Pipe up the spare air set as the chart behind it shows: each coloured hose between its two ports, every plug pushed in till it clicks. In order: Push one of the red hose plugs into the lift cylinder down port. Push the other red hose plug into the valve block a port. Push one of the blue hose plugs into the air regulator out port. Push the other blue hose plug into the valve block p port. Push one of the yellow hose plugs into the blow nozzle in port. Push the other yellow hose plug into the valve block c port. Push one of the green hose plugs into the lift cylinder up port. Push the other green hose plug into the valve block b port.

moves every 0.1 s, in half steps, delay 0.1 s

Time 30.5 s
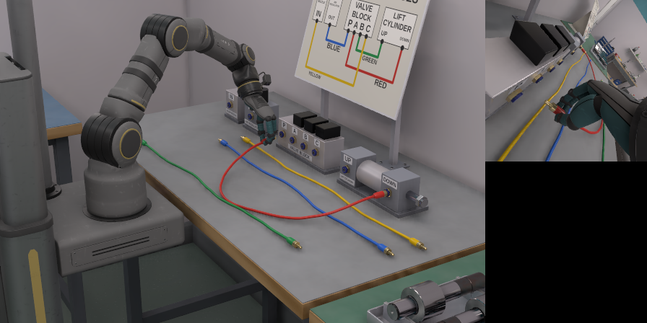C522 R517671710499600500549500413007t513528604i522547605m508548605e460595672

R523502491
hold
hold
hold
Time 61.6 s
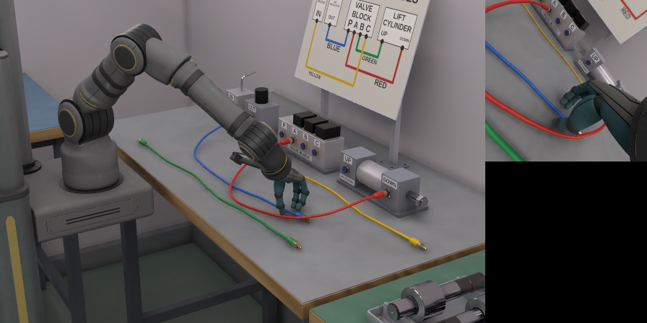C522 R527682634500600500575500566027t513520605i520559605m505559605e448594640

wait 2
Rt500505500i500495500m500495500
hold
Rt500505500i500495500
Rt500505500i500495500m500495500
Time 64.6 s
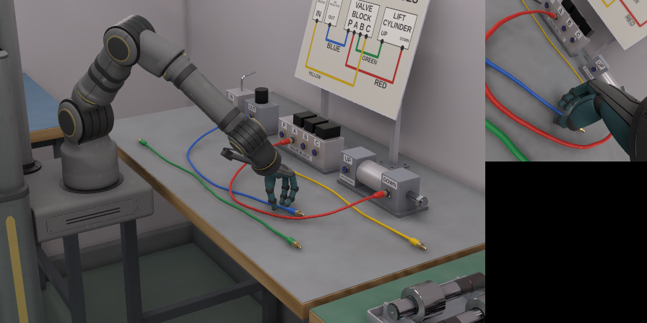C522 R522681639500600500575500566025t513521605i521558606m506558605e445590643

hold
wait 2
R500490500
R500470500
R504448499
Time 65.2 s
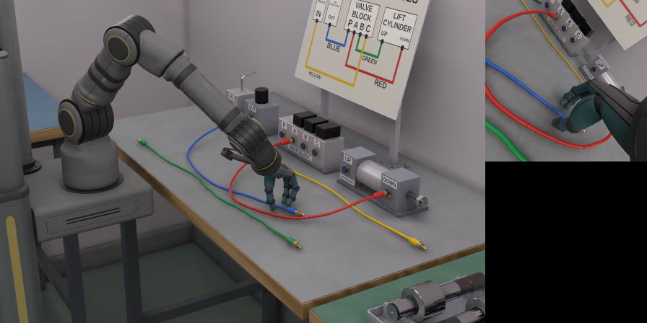C522 R522681639500600500575500566027t513519605i520559605m506559605e445590643

R509430493
R521430476
R536444456
R545462447
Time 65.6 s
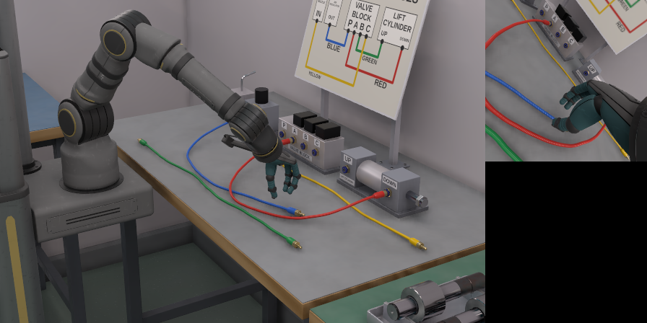C522 R523672638500600500575500566027t513519605i520559605m506559605e443588645

R545476447
R533486462
R519492478
R509498489
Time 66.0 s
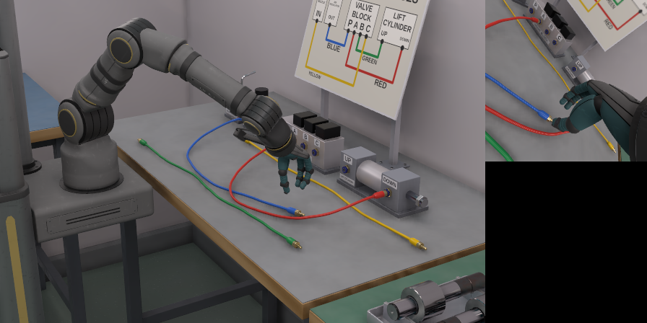C522 R530667630500600501575500566027t513519605i520559605m506559605e447592642

hold
hold
hold
hold
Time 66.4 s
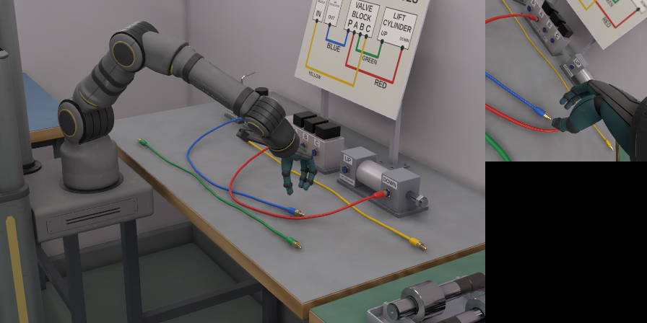C522 R531667629500600500575500566027t513519605i520559605m506559605e448593641

hold
R495514509498492500500
R490532519498484500500
R487548527498476500500
R486558529500474500500
R489556523500480500500
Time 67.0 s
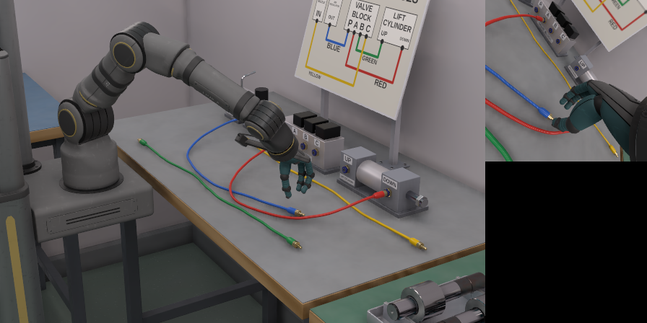C522 R530670631500600499570500571027t513519605i520559605m506559605e448593641

R494550513
R497542506500494500500
R499536504
R500524502
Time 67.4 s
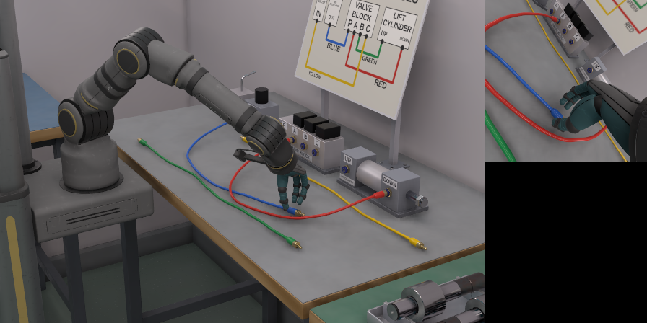C522 R528679633500600500564500577027t513519605i520559605m506559605e450596639

R500514502
hold
hold
hold
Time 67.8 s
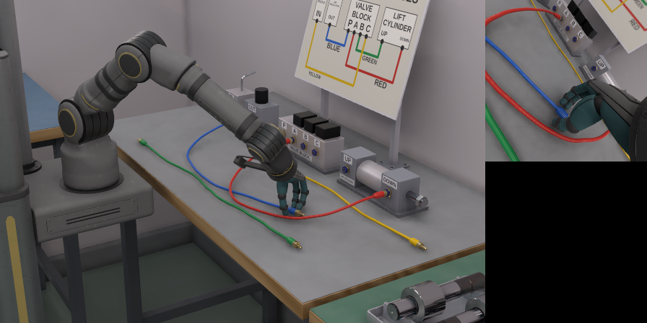C522 R528682633500600500564500577027t513519605i520559605m506559605e451597638

Rt500504500i500498500m500498500
Rt500506500i500495500m500495500
Rt500506500
Rt500505500i500495500m500495500
Rt500505500i500495500m500495500
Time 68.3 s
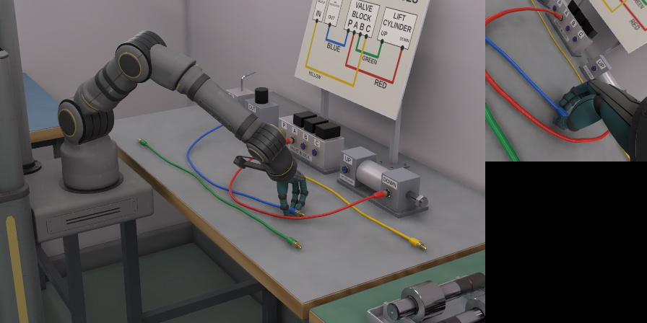C522 R528682634500600500564500577018t513525605i520555605m506555605e451597638

Rt500505500i500495500m500495500
Rt500505500i500495500m500495500
Rt500501500i500495500m499500500
Rt500506498i499498499m499498499
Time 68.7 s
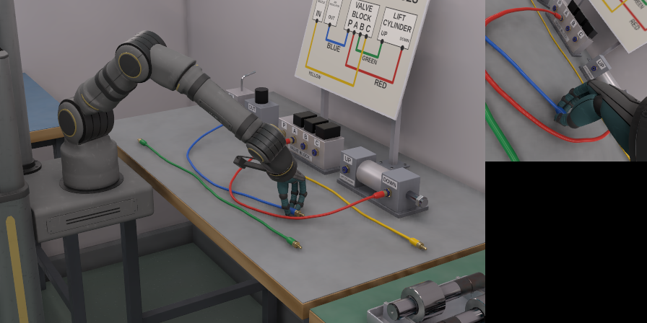C522 R528682634500600500564500577011t513528605i520551606m506551606e451597638

Rt501516494i498494497m499494497
Rt503524490i498490496m500489495
Rt503524489i498489495m500488494
R500496500t503523490i498488495
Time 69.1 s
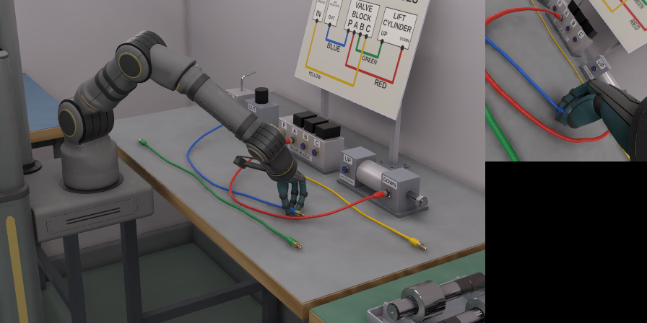C522 R528682633500600500564500577008t513530604i520550605m505551605e451597638

R500478500
R499458504500498500500
R498440518500486498500
R495432538500472498500
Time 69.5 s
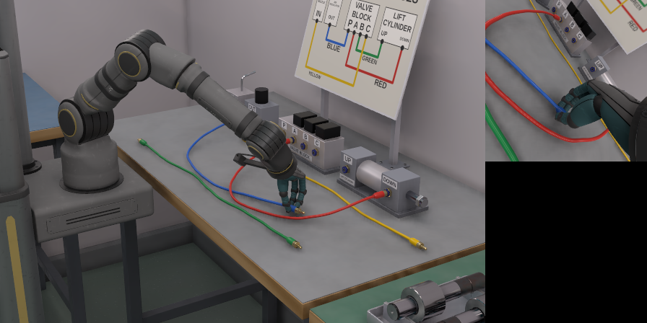C522 R528678634500600500563500578007t513530604i520550605m506550605e450595640

R492430560500456498500
R488434579500444500500
R484442597500436500500
R480452612500432498500
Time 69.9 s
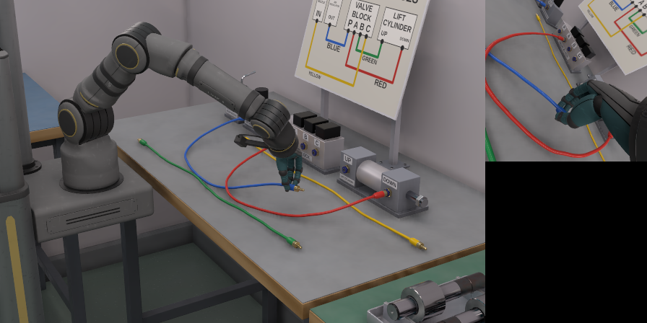C522 R527668643501600500544500590007t513530604i520550605m506550605e449593643

R476466630500432498500
R471482650500432498500
R467494663500432498500
R465500669500432498500
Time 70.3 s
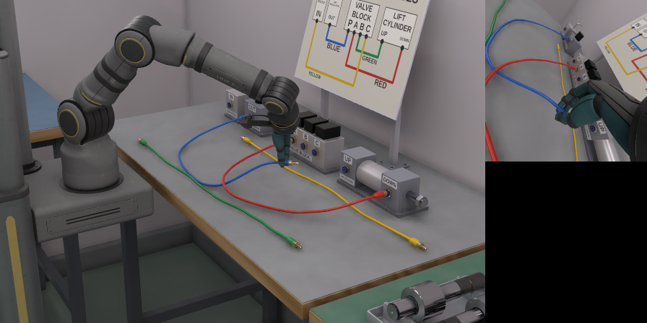C522 R524663660503600500513500599007t513530604i520550605m506550605e450591647

R464502673500432498500
R462504673500432498500
R464506673500434498500
R467510667500438498500
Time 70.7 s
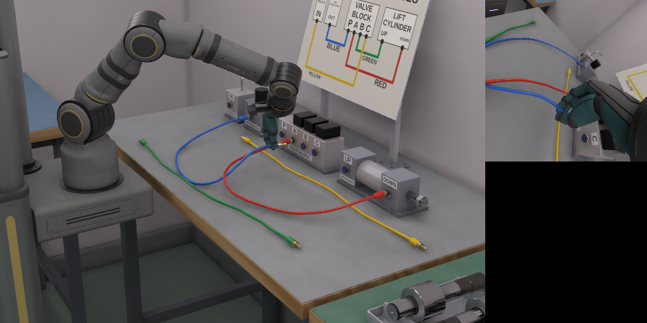C522 R518663686504600501476500597007t513530604i520550605m506550605e452591655

R477522648500450498500
R488536626500462498500
R500542595502478500500
R505540569502486500500
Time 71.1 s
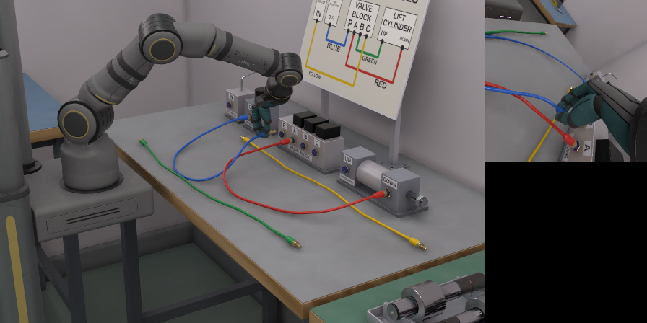C522 R514666710504600502449501586007t513530604i520549605m506550605e459595663

R505528541
hold
hold
hold
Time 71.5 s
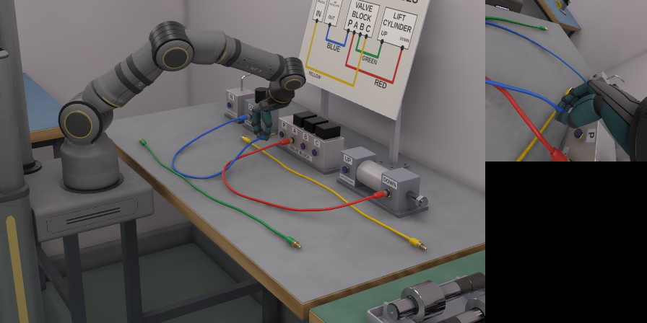C522 R515671719504600503444500583007t513530604i520549605m506550605e463599667

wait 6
R500500498
hold
hold
hold
R500498500
hold
hold
hold
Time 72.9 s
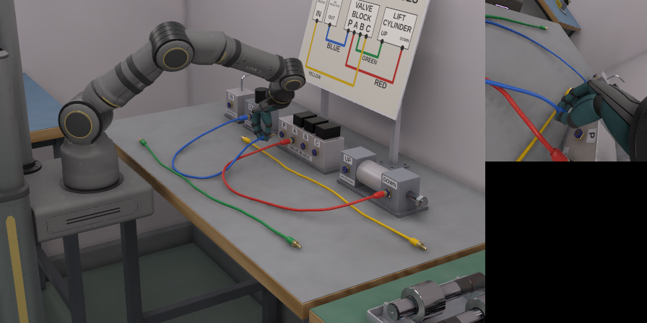C522 R515671719504600503444500583007t512530604i520549605m506550605e463599667

R502500500500504500500
R506500501498510500500
R510500503498514502500
R511500505498516502500
R511500505500514502500
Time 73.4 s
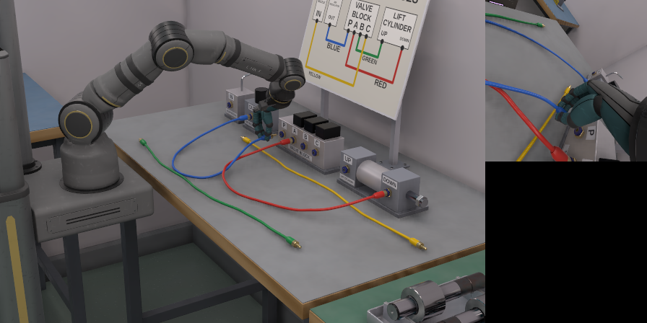C522 R516671719504600502448500585007t512530604i520549605m506550605e463599667

R511500505500510502500
R511500505500506500500
R511500505500504500500
R511500505
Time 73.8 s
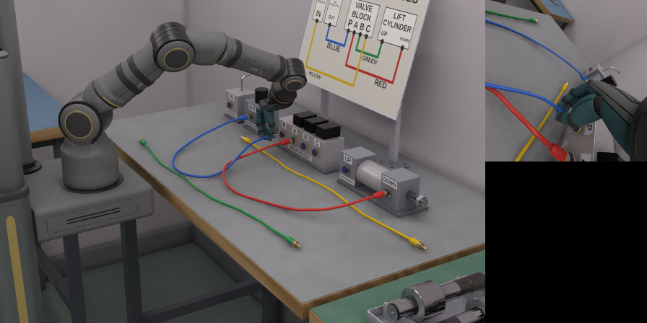C522 R518672721503600502453500588007t512530604i520549605m506550605e464600667

R511500505
R513500506
R511500505
R511498505
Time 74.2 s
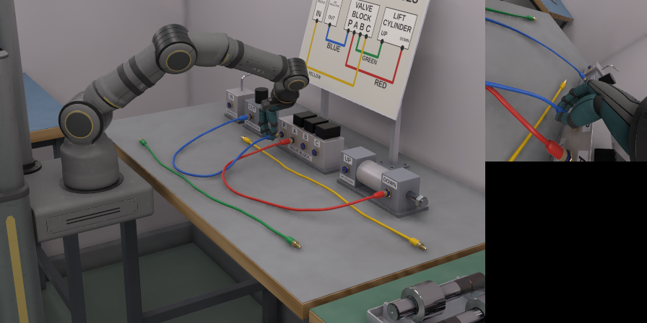C522 R519672721503600501453500588007t512530604i520549605m506551605e465601668

hold
R500500500
R498500498
hold
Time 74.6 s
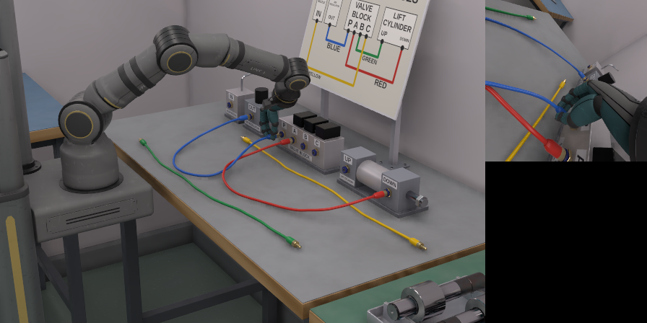C522 R519672721503600501453500588007t512530604i520549605m507551605e465602668

hold
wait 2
R506498501t505527487i498487495m498486494
R510498503t506536479i497482492m497481490
R514498504t507537477
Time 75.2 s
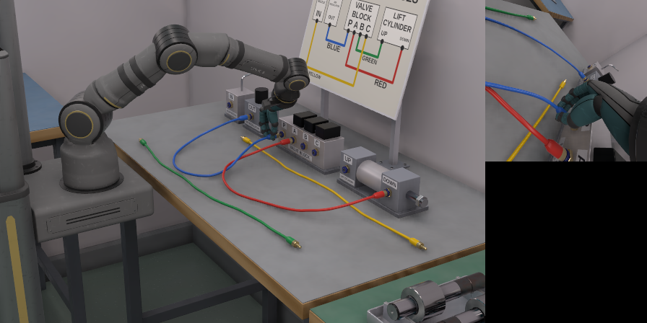C522 R519672721503600502453500588007t512530604i520549605m506551605e465602668

R518500504t506537477i497480491m497480489
R520500504
R522500505
R524500505
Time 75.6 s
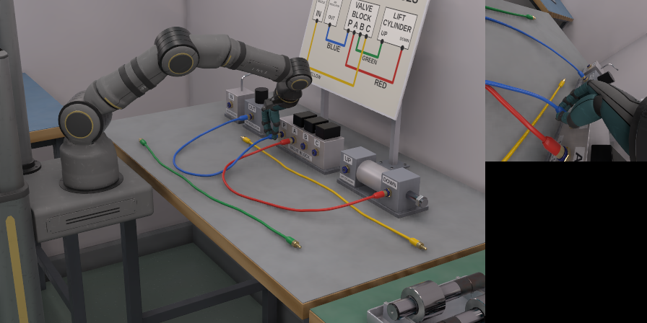C522 R521672722503600501453500588007t513531604i519550605m507551605e467604669

R525502507
R525502509
R523502511
R519502510
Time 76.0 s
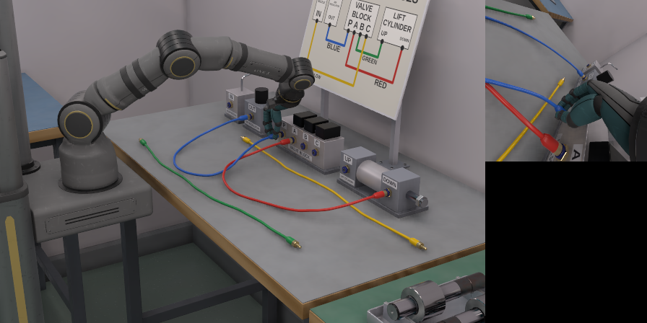C522 R522671723502600501452500588007t514532604i520551606m507552606e468606670

R515500510
R509500505
R504500502
R496500498
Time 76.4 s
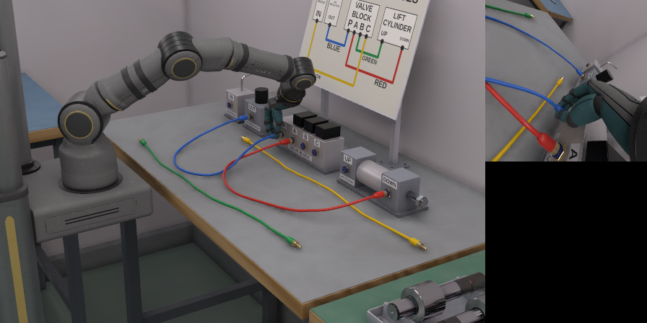C522 R522671723502600501452500588007t515532604i520551606m507551606e468606671

R493500495
hold
hold
hold
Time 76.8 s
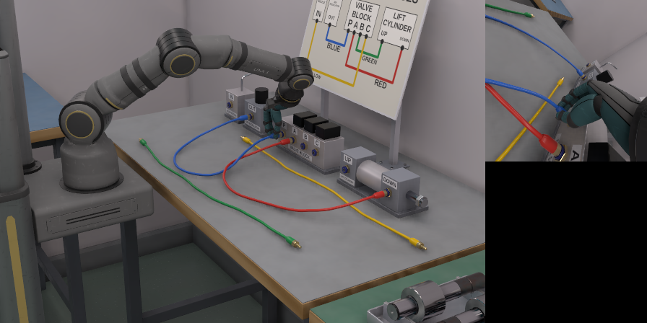C522 R522672723503600502453500588007t513532604i519550606m507552606e467603669

R498500500
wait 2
Rt505528485i498484493m498484492
Rt502510496i499494498m499494498
Rt500499500i500501500m500501500
Rt500499500i499502500
Rt500499500i500502500m500502500
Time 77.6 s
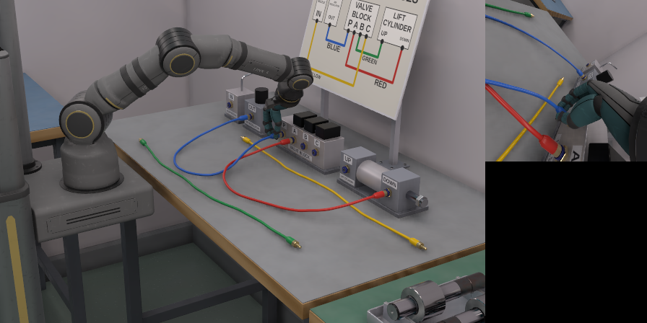C522 R521672723503600502453500588009t512530604i519551606m507552606e466603669

Rt500499500i500502500m500502500
Rt501494500i500505500m500506500
Rt501490500i500507500m499507499
Rm499504499
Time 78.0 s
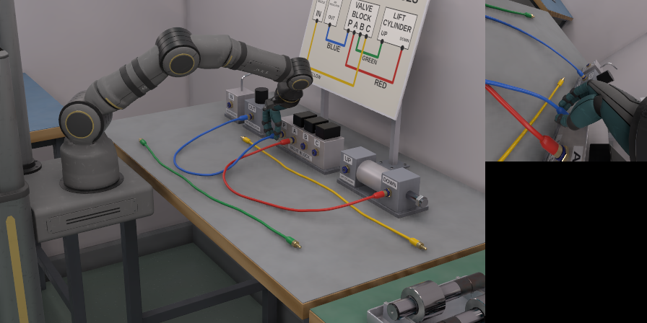C522 R521672722503600502453500588020t512524604i519556606m507558606e466603669

Rt500495500
Ri501501500m499500500
hold
R500496498
R495478495
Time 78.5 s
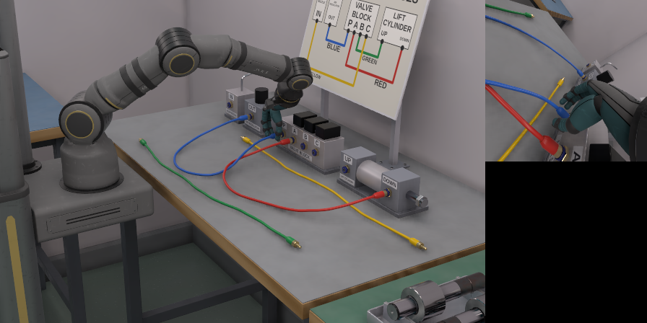C522 R521672722503600502453500588028t512519604i520559606m505559605e466603669

R485458492500504500500
R464444479500518500500
R444444467500536500500
R442456464500554502500
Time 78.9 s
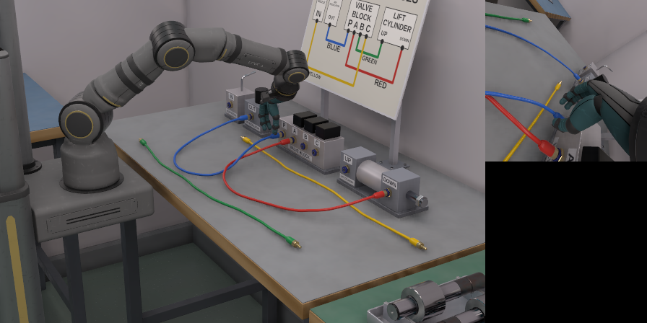C522 R517665720504600501460500592028t512519604i520559606m505559605e460595667

R453472472500568502500
R472486484501578504500
R487492492501582504500
R496496498501584504500
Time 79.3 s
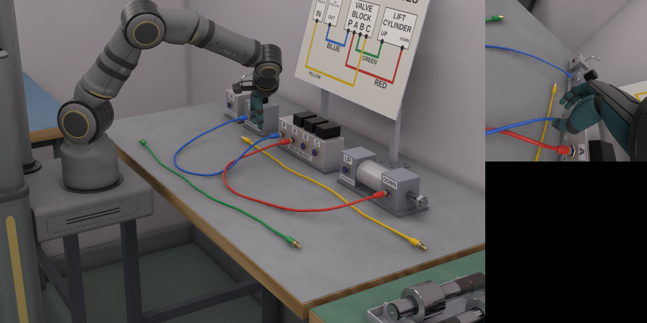C522 R511661717503600501492500600028t512519604i520559606m505559605e449586665

R504498501500584502500
R508500503500584502500
R510498503500582502500
R511498505502582502500
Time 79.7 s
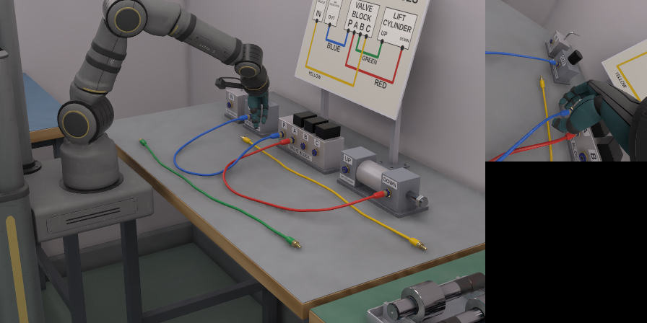C522 R512661717501600499536500593028t512519604i520559606m505559605e439581667

R511498505502582500500
R511498505502578500500
R509498505500570500500
R507498505502556500500
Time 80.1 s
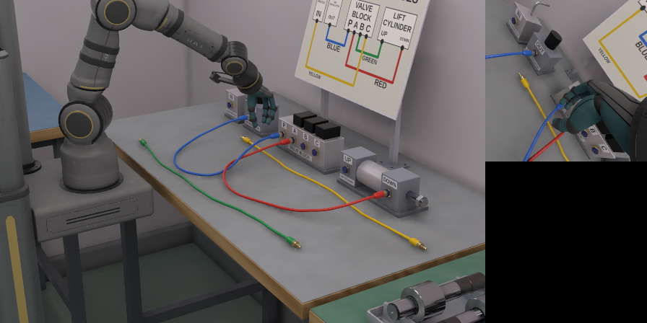C522 R513661718500600499575500566028t512519604i520559606m505559605e431578672

R507498505502542500500
R504498502502526500500
R502498500500514500500
hold
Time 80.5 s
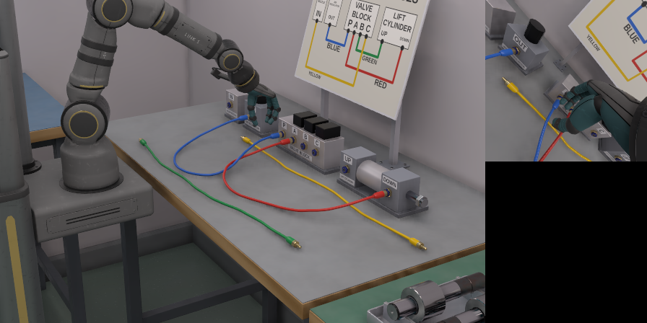C522 R514661718500600500586500552028t512519604i520559606m505559605e430577674

hold
hold
hold
R502500500 B500501500
B500509500
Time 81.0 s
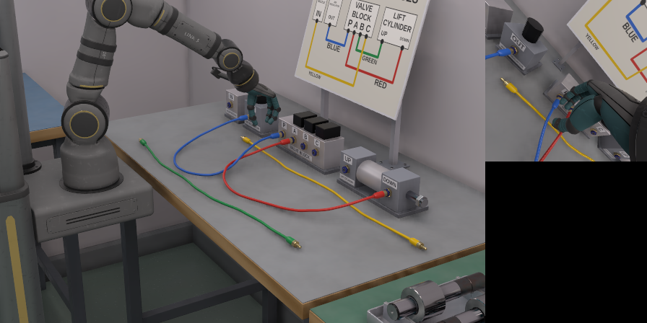C522 R514661718500600500586500550028t512519604i520559606m505559605e429577674

B500524500
B501540500
B501550499
B501552499
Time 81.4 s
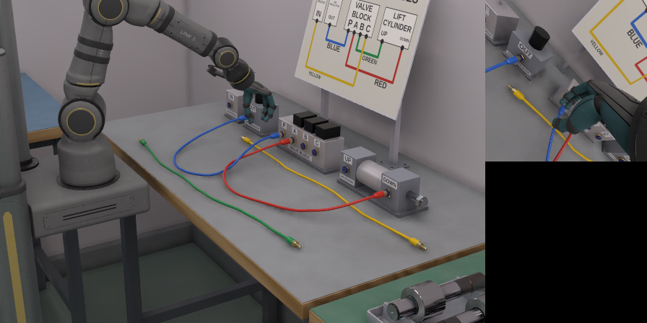C522 R508661728500600500586500550028t512519604i520559606m505559605e423577687

B501547500
B501535500
B500518500
hold
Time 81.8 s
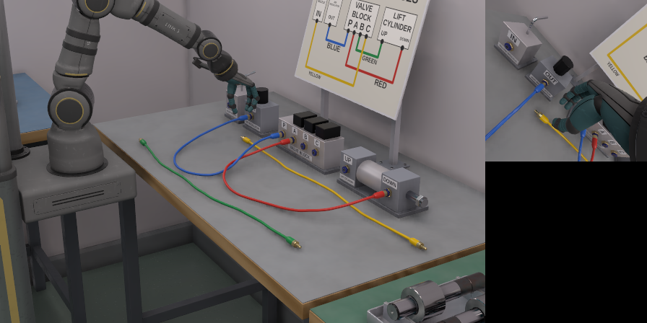C522 R500661744500600500587500550028t512519604i520559606m505559605e415577700

hold
hold
hold
R500500500
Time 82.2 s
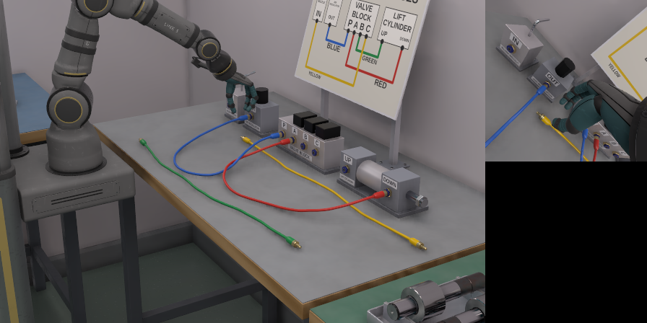C522 R500661744500600500587500550028t512519604i520559606m505559605e415577699

hold
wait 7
R509522495
R515546492
R524572487
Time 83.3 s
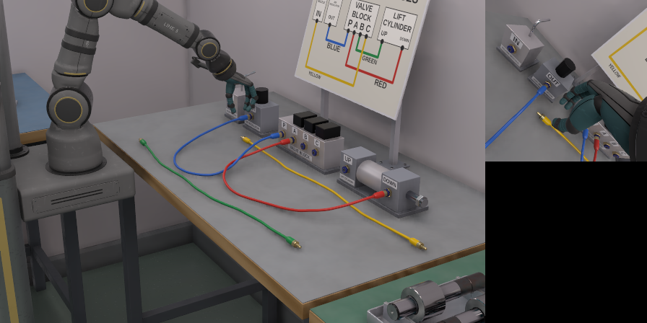C522 R500661744500600500587500550028t512519604i520559606m505559605e416578699

R528584487
R524582489
R515572492
R509560495
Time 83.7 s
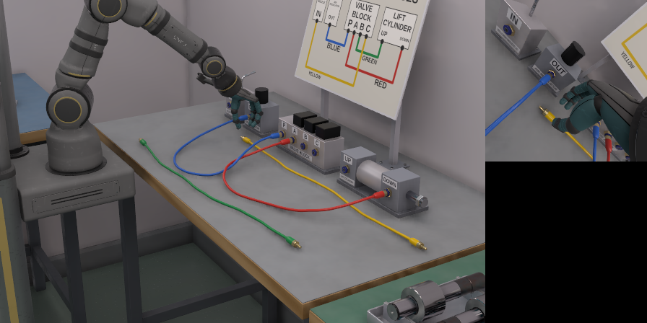C522 R504674742500600500587500550028t512519604i520559606m505559605e426581700

R502548498
R502532498
hold
hold
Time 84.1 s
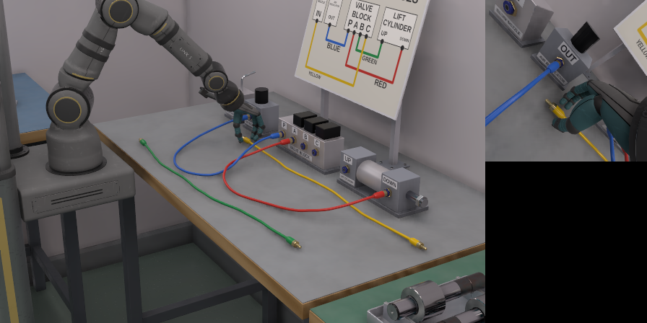C522 R504682741500600500587500550028t512519604i520559606m505559605e430583700

hold
hold
Rt500505500i500494499m500495500
hold
Ri500494500m500495500
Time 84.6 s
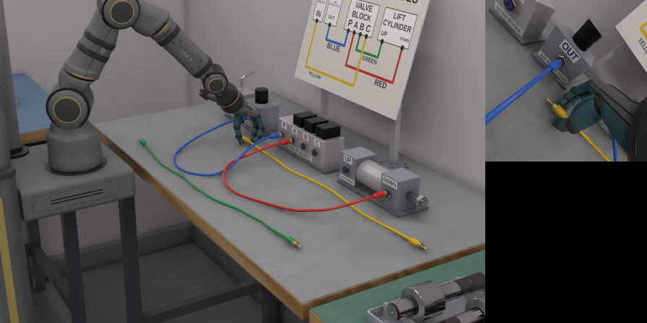C522 R505682741500600500587500550021t513522604i520555605m505556605e430584700

Rt500504500i500496500m500495500
Ri500496500m500495500
R500500500t500503500i500495500m500495500
Rt500503500i500495500m500495500
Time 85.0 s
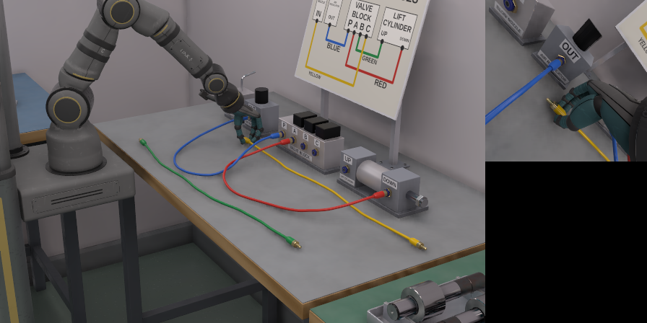C522 R505682741500600500587500550013t513526604i520551605m505551605e430584700

Rt500504500i500495500m500495500
Rt500499500i499500500m500497500
Rt501509497i499496498m500496498
Rt502518493i498492496m499493495
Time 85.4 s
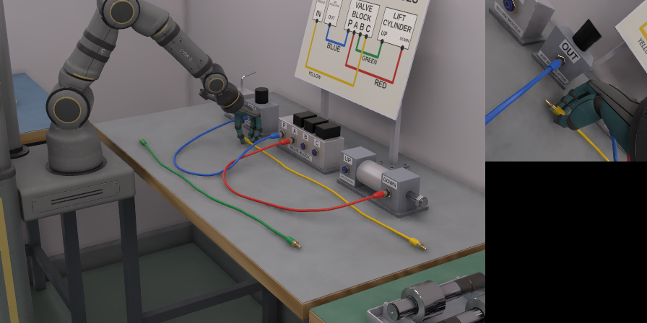C522 R505682741500600500587500550011t512525605i520549606m505548606e430584700

Rt503525490i498488495m499490494
R500490500
R500470500
R496452503500506500500m500490495
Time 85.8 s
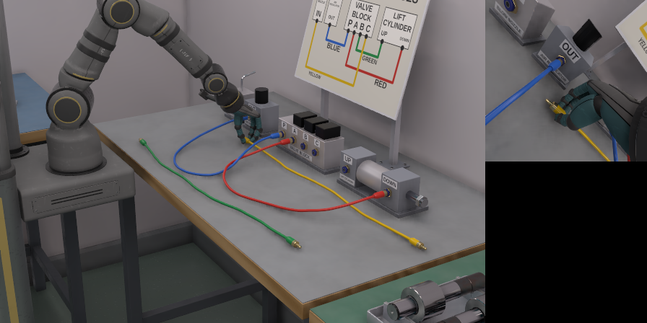C522 R504681741500600500587500550007t513528604i520548605m505547605e430583700

R484440512500516500500i497488496m500489495
R471440521500530500500
R458446529500542500500
R451450534500550500500e423482539
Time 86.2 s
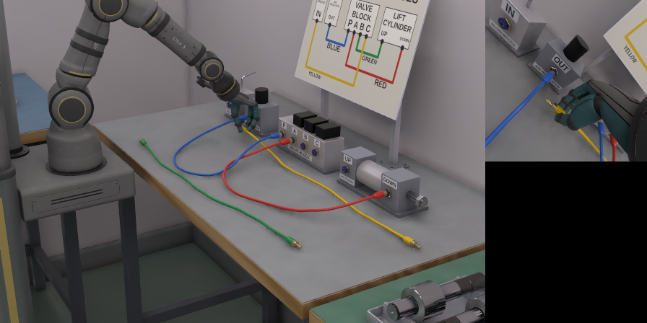C522 R502673743500600500591500542007t513528604i520548606m506548605e423580703

R449454538500556500500
R449458538500562498500
R453462540500568498500
R458470543499570496500
